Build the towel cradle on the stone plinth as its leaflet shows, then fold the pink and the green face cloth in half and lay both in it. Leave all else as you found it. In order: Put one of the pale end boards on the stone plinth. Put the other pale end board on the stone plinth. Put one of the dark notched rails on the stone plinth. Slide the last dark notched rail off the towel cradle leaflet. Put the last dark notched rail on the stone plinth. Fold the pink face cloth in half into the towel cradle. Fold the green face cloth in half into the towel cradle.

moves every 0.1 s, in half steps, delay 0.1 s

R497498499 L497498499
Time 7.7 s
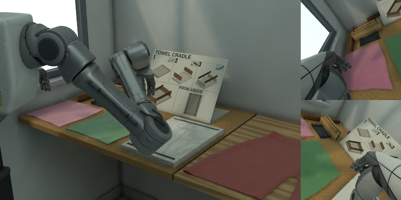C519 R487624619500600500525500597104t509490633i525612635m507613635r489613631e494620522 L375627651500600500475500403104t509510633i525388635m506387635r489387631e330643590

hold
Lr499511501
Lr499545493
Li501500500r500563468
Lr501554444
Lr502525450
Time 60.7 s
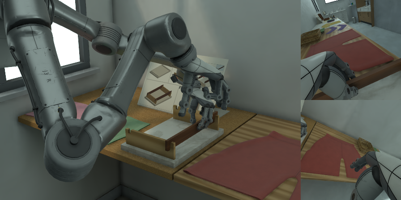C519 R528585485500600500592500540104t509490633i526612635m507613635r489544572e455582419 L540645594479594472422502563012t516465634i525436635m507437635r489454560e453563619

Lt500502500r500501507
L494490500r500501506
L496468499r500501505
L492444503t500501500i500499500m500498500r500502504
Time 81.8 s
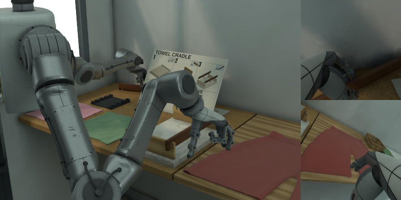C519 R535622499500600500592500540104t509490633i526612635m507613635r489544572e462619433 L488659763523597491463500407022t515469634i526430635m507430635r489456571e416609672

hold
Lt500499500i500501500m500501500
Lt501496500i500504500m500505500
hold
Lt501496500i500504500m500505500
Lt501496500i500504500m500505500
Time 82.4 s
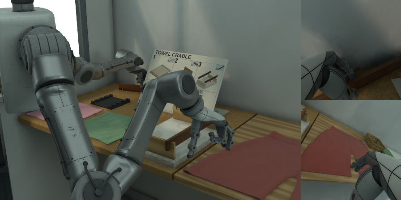C519 R535622499500600500592500540104t509490633i526612635m507613635r489544572e462619433 L488659763523597491463500407015t516465634i526434635m507435635r489456571e416609672

Li500504500m500505500
Lt501497500i500505500m500505500
Lt500499500i500505500m500501500
Lt500501500i500505500m500500499
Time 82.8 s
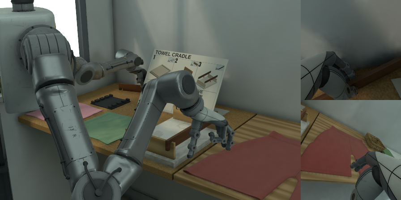C519 R535622499500600500592500540104t509490633i526612635m507613635r489544572e462619433 L488659763523597491463500407008t516463634i526439635m507439636r489456571e416609672

Lt500496499i499501499m500503498
Lt501489497i499503498m499506498r500500498
Lt502482494i498505497m499508497r500500497
Lt502482494i499507497m499509496r500500497
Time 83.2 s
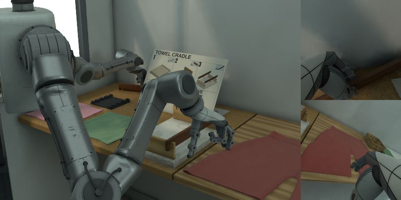C519 R535622499500600500592500540104t509490633i526612635m507613635r489544572e462619433 L488659763523597491463500407006t516462634i526440635m507440635r489456570e416609672

Lt501484494r500500497
Lt501485495r500500497
Lt501484495r500500497
Lt501485495r500499497
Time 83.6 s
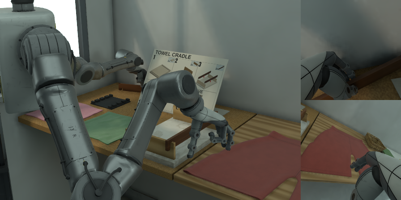C519 R535622499500600500592500540104t509490633i526612635m507613635r489544572e462619433 L488659763523597491463500407005t517461634i526440635m506440635r489456566e416609672

L495494498t501484495r500499497
L483478495t501484495r500499497
L468462493500498500500t501484495
L444460475500490500500t501484495m500509496r500499498
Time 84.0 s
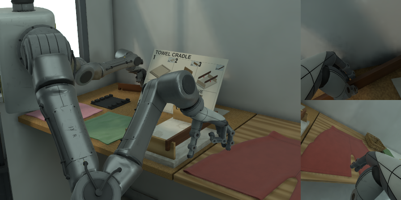C519 R535622499500600500592500540104t509490633i526612635m507613635r489544572e462619433 L486656763523597491464500407005t517461634i526440635m506440635r489455562e412611672

L426466454500482500500t501484495
L414474438500476500500t501485494r500498499
L410476433500474500500t501484494
L407478431500472500500t501485494
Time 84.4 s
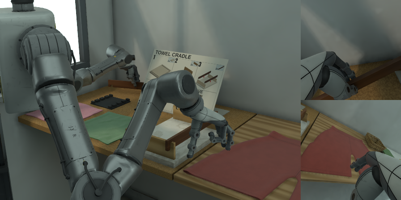C519 R535622499500600500592500540104t509490633i526612635m507613635r489544572e462618433 L471650754524597496477501403005t517461634i526440635m507440635r489453560e397624662

L405478432500472500500t501485495
L405478432498472501500t501485495
L407478431498474501500t501484495
L407476431499476503500t501484495
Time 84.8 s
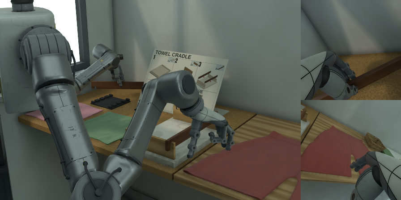C519 R535622499500600500592500540104t509490633i526612635m507613635r489544572e463618433 L451645741525597501497502400005t517461634i526440635m507440635r489453560e386634650

L409474431499482503500t501484495
L415468431498496501500t501484494
L424466432498510501500t501484494
L456472442496526501500t501484494
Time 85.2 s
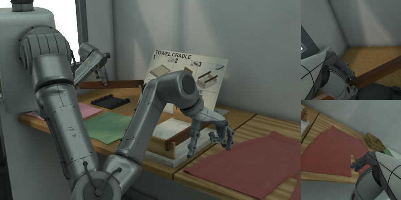C519 R535622499500600500592500540104t509490633i526612635m507613635r489544572e463619433 L433639727525597504505503400005t517461634i526440635m507440635r489453560e374639640

L490484455496536501500t501485494m499510495e453494498
L513492466498540501500t501485495e462492507
L521496469498540501500t501484495i498507498e469492507
L523496470498540501500t501484495e476492509
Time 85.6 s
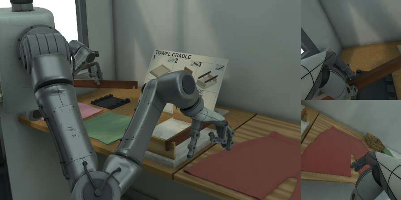C519 R535622499500600500592500540104t509490633i526612635m507613635r489544572e463619433 L432637718524597498481502402005t517461634i526440635m508440635r489453560e366638640

L523496470500538500500t501484495e476490511
L525496470499538498500t501484494e479490512
L525496470499540498500t501484494e482490515
L526496472497540499500t501484494
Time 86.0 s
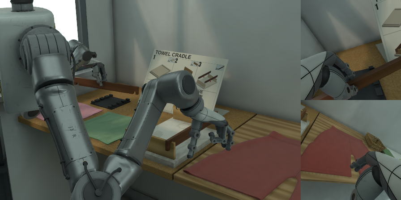C519 R535622499500600500592500540104t509490633i526612635m507613635r489544572e463618433 L437636711522597491455502410005t517461634i525440635m508440635r489453560e361636642

L525496470497540499500t501484494
L525494470499540498500t501484494
L525496470499540498500t501484494
L525496470499540498500t501484494
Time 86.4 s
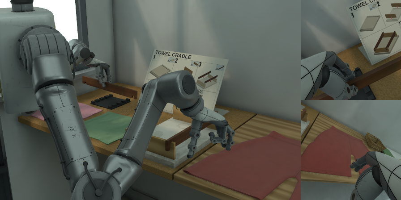C519 R535622499500600500592500540104t509490633i526612635m507613635r489544572e463619433 L442636705519597485432502426005t517461634i525440635m508440635r489453560e359633646

L526496467499540498500t501484495
L531494461499540498500t501484495
L537494455499540498500t501484495
L544492444500540500500t501484494
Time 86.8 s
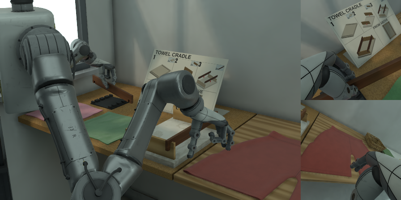C519 R535622499500600500592500540104t509490633i526612635m507613635r489544572e463619433 L448635698514597480415502448005t517461634i525440635m508440635r489453560e358630650

L548490434498538501500t501484494
L555488423497538499500t501484494e535498515
L559488417499540498500t501484494e543502514
L564488411499540498500t501485495e550500514
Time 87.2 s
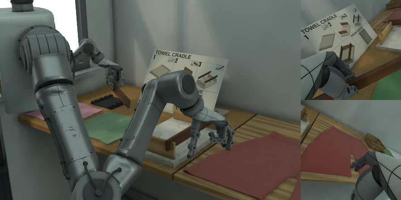C519 R535622499500600500592500540104t509490633i526612635m507613635r489544572e463618433 L458634683508597477404502473005t517461634i525440635m508440635r489453560e364630654

L564488411497538499500t501485495e555500516
L564486411497538499500t501485495e561498516
L562488412500540500500t501484495e565498515
L564488411499540498500t501484495e571496513
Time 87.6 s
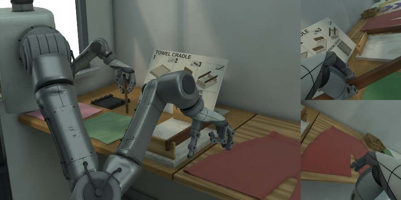C519 R535622499500600500592500540104t509490633i526612635m507613635r489544572e463618433 L470632665501597476400502501005t517461634i525440635m508440635r489453560e376629657

L566490410497538499500t501484495e577496508
L566490410497538499500t501484494e582496504
L566490412499538498500t501484494e585492501
L568492412500538500500t501484495e590490497
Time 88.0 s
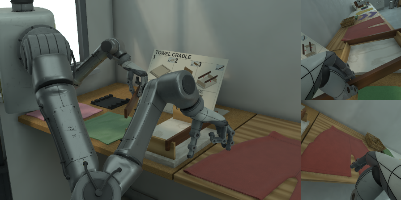C519 R535622499500600500592500540104t509490633i526612635m507613635r489544572e463618433 L484630647495597476404502528005t517461634i525440635m508440635r489453560e392628658

L568494412498538501500t500485495e593488492
L568494412497538499500t500485495e593486488
L564496417499536498500t501484495e588486483
L546510439499526498500t501484495
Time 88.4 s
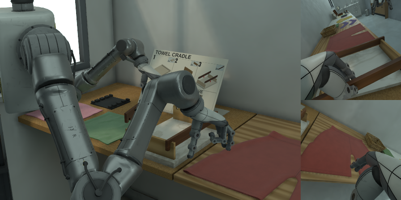C519 R535622499500600500592500540104t509490633i526612635m507613635r489544572e462618433 L498629628488597478415501553005t517461634i525440635m508441635r489453560e411625655

L527522463499516498500t500484495i499506498
L509518484t500484495
L501506496499502498500t500484495
Lt500485495
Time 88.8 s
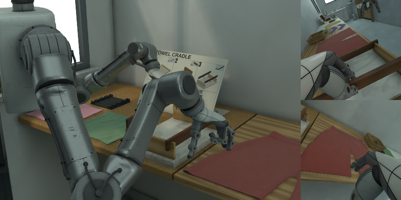C519 R535622499500600500592500540104t509490633i526612635m507613635r489544572e462618433 L503633621486597480422501562005t517461634i526440635m508440635r489453560e415625653

Lt500485494
Lt500485494
Lt500485495
L497498503t500485495
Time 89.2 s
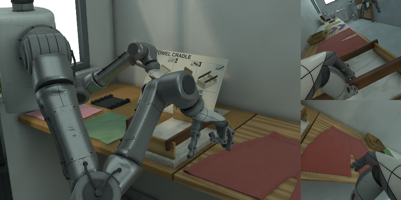C519 R535622499500600500592500540104t509490633i526612635m507613635r489544572e462618433 L503633621486597480422502562005t517461634i526440635m508441635r489453560e415626653

Lt500485495
L497498503t500484495
Lt500484495
Lt500484495m498510495
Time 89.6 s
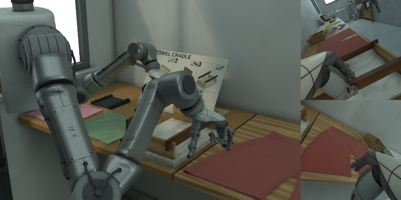C519 R535622499500600500592500540104t509490633i526612635m507613635r489544572e462618433 L503633621486597480422502562005t517461634i526440635m508440635r489453560e415625653

Lt500484495
L498498501498500501500t500485495
L501500502494502502500t500484494
L501502502492504503500t500484494
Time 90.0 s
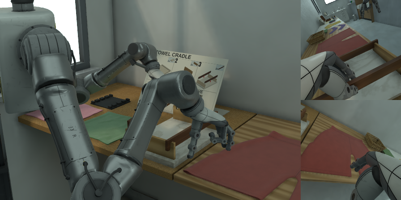C519 R535622499500600500592500540104t509490633i526612635m507613635r489544572e462618433 L503633622485597478422502563005t517461634i526439636m506441635r489453560e415625653

L501502502492504503500t500484494
L501504502495502504500t500485494
L498508501t500485494
L498512501500500500500t500485495m500509495
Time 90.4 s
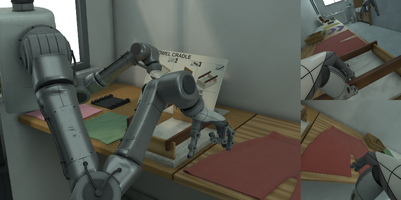C519 R535622499500600500592500540104t509490633i526612635m507613635r489544572e462618433 L503634622482595475423502564005t517462634i526440635m506441635r489453560e416625653

L498512501t500484495
L498512501t500484495
L496514501t500484495
L496518501t500484495
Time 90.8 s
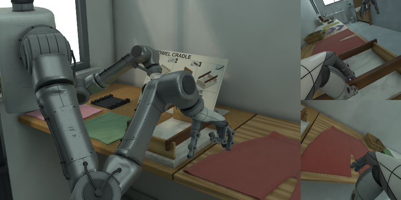C519 R535622499500600500592500540104t509490633i526612635m507613635r489544572e462618433 L503638622483595475423503564005t517462634i526440635m506441635r489453560e415626653

L498522501t500484495
L497522499t500484495
L497522499t499484494
L498522501t499485495
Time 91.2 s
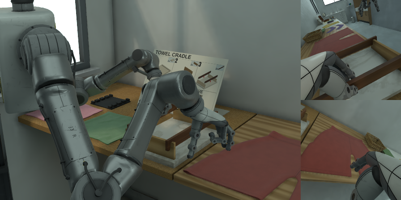C519 R535622499500600500592500540104t509490633i526612635m507613635r489544572e462618433 L503642622483595475423503564005t517462634i526440635m506441634r489453560e413627652

L498524501t499485494
L498518501t499484495
Lt499484495m500508497
Lt499484495
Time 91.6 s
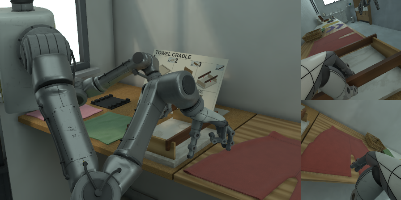C519 R535622499500600500592500540104t509490633i526612635m507613635r489544572e462618433 L503644622483595475423503564005t516462634i526440635m507442634r489453560e413628651

Lt499484495
Lt499484494
Lt499484494
Lt499484494
L496502501t499484495
L496500501t499484495
Lt499492498i499503499m499504498
Lt500500499i500501500m500501500
L496500499t500501500i500499500m500499500
hold
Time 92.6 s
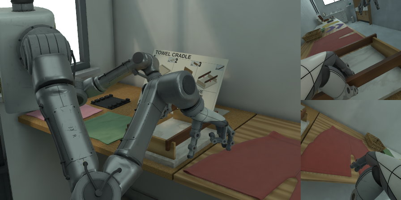C519 R535622499500600500592500540104t509490633i526612635m507613635r489544572e462618433 L503644622483595475423503564007t516463634i526439636m507441635r489453560e413628652

Lt500501500i500499500m500499500
Li500499500m500499500
Lt500502500i500497500m500497500
R498498501 L498500501
